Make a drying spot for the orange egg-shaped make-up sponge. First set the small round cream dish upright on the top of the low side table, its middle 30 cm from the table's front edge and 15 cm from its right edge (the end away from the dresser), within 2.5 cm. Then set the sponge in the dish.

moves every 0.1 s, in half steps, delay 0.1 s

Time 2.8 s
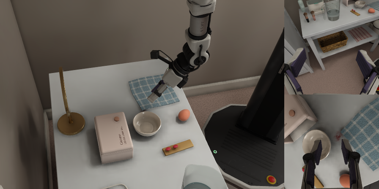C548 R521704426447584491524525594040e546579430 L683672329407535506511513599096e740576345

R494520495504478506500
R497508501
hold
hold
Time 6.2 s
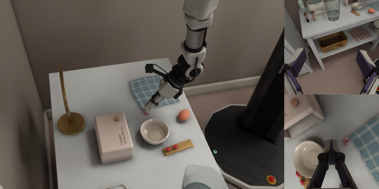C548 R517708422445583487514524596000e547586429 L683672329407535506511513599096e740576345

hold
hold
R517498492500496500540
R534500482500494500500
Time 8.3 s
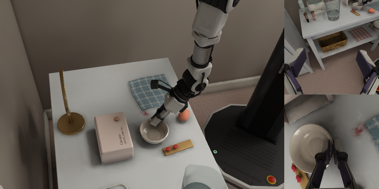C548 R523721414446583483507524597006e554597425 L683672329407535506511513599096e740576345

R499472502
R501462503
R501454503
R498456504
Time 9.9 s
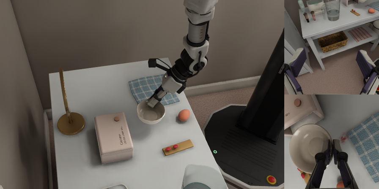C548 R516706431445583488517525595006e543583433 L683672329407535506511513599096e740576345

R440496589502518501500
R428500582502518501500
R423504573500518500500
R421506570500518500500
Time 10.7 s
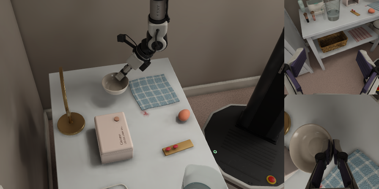C548 R487710459444583502540525588006e523586462 L683672329407535506511513599096e740576345

R466538531501510503500
R484540517499506502500
R496538505
R500528500500502500500
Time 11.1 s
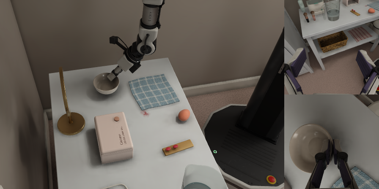C548 R482719463444583505544524587006e524596462 L683672329407535506511513599096e740576345

R502518501500502500526
hold
R502502501
hold
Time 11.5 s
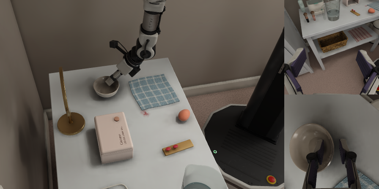C548 R482721463444583506545524586032e525599460 L683672329407535506511513599096e740576345

hold
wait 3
R504498502
hold
R502498501
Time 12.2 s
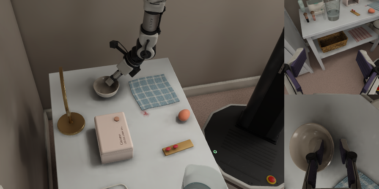C548 R482721463444583506545524586032e525599460 L683672329407535506511513599096e740576345

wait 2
R511470505
R521442507500498500500
R535428505502490501500
R550432496506480501500
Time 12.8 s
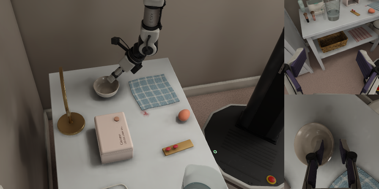C548 R485713463444583505543524587032e522588464 L683672329407535506511513599096e740576345

R571456475509472500500
R590480457510468498536
R599498446510466498500
R600504444511466500500
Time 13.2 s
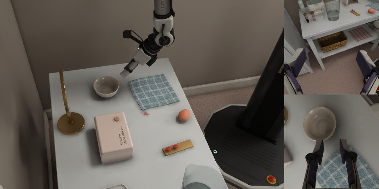C548 R501705457444583498524518595048e526582456 L683672329407535506511513599096e740576345

R602508445511466500500
R601508447510466498500
R599506446510464498500
R599508446510464498500
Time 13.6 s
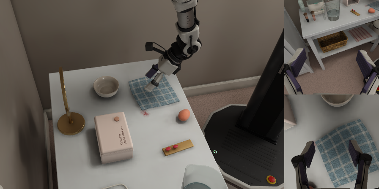C548 R525707443446583490496510599068e540586436 L683672329407535506511513599096e740576345

R598508448508466497500
R594508448507468499500
R584506454507472499500
R573506460507474499500
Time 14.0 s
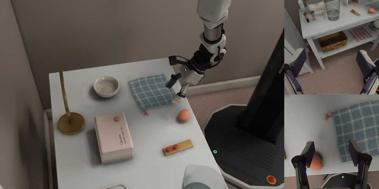C548 R543708433449584484476504597068e559588420 L683672329407535506511513599096e740576345

R560504468505478498500
R548504476503484497500
R527502488503490499500
R508500497501496498500
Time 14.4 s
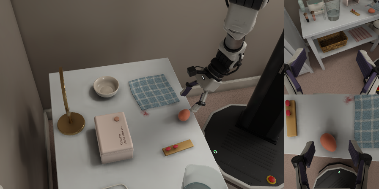C548 R555709426452585480463500593068e571589414 L683672329407535506511513599096e740576345

hold
hold
hold
hold
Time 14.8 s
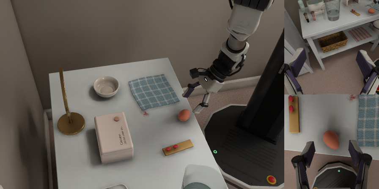C548 R555709426452586480462500592068e570589414 L683672329407535506511513599096e740576345

R494522499
R488544497
R486550498
R487544499
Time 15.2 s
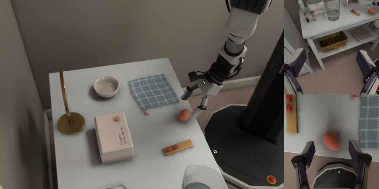C548 R553717425452586480462500592068e569595416 L683672329407535506511513599096e740576345

R492536499
R494526499
R496514500
hold
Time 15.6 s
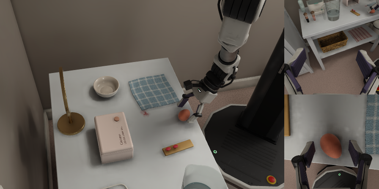C548 R551723424452586480462500592068e567601418 L683672329407535506511513599096e740576345

hold
R499498502500500500461
hold
hold
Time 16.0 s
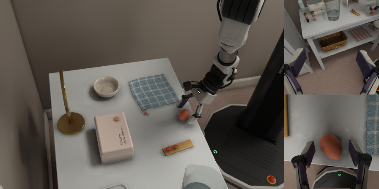C548 R551723424452586480462500592062e567601417 L683672329407535506511513599096e740576345

hold
hold
hold
R501496503
R501476503
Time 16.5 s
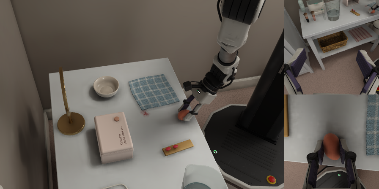C548 R552723424452586480462500592030e568600417 L683672329407535506511513599096e740576345

R499454502
R499442502
R499446502
R498466504
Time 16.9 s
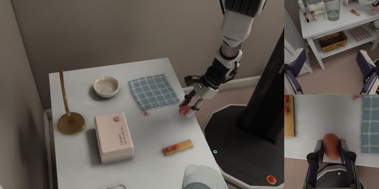C548 R552713424452586480462500592030e568590416 L683672329407535506511513599096e740576345

R498488504
hold
R499500502
hold
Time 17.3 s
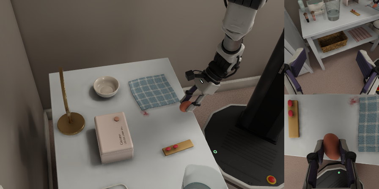C548 R551711424452586480462500592030e567589416 L683672329407535506511513599096e740576345

hold
R474496515499504502500
R445492526499508502500
R420490536499512502500
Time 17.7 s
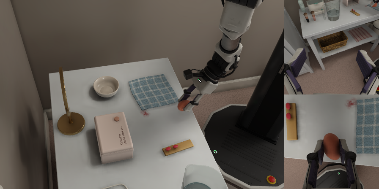C548 R546710426451585482464500593030e562588419 L684672328407535506511513599096e740576345

R406488543499514502500
R401486545499516502500
R399484545498516504500
R399484545500516504500
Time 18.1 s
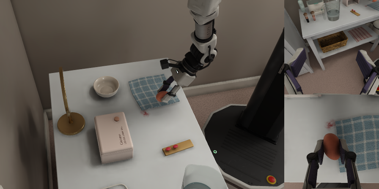C548 R523707437448584487476500597030e542584433 L683672329407535506511513599096e740576345

R399484545500516504500
R399484545501516503500
R399486545499516502500
R399486545498516504500
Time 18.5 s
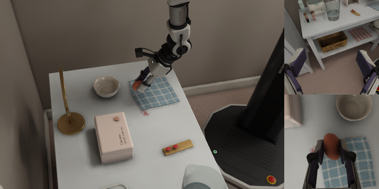C548 R501704446446584493488500599030e529580451 L683672329407535506511513599096e740576345

R402490544500516504500
R410506539500514504500
R421524530500514504500
R443544518501512503500
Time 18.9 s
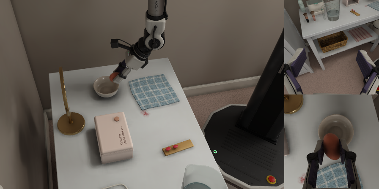C548 R484706453444583498497500600030e523583461 L683672329407535506511513599096e740576345

R464554508499510502500
R481554503
R490546502
R496536500
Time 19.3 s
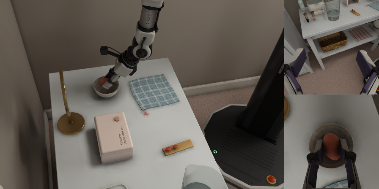C548 R477717454443582501502500600030e526596458 L683672329407535506511513599096e740576345

R497524501
R500512500
hold
hold
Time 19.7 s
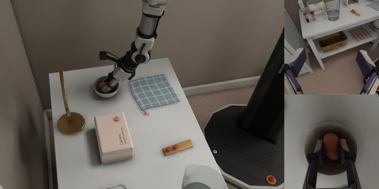C548 R477721454443582501501500600030e527600458 L683672329407535506511513599096e740576345

hold
R502498501500500500519
hold
hold
hold
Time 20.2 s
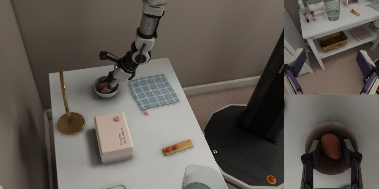C548 R477721453443582501501500600049e527600457 L683672329407535506511513599096e740576345

R503488503
R510466502
R519442502
R530426501
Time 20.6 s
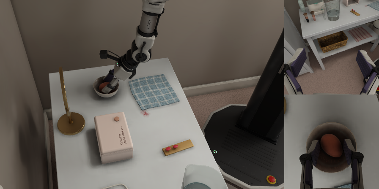C548 R479714453443582500501500600049e525592459 L683672329407535506511513599096e740576345

R540420503500500500531
R545422503
R545428503
R541440501
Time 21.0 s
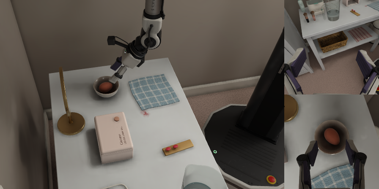C548 R487699453443582500501501600077e522575464 L683672329407535506511513599096e740576345

R530458502
R513480501
hold
hold
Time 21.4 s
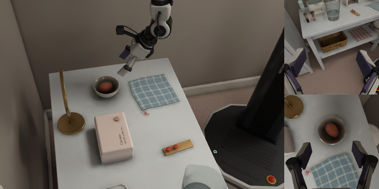C548 R492692453443582500501500600080e522570466 L683672329407535506511513599096e740576345

hold
hold
hold
hold
